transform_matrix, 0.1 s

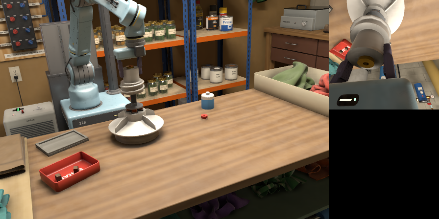R 552 130 248, 0 1 -100, 0 100 1, 57. Base. Camera 1591 -224 521, -86 37 -37, 42 91 -6
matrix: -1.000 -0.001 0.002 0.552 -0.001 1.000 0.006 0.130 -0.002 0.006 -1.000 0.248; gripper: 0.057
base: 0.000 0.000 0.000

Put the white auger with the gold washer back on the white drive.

matrix: -1.000 -0.001 0.003 0.552 -0.001 1.000 0.004 0.130 -0.003 0.004 -1.000 0.220; gripper: 0.046
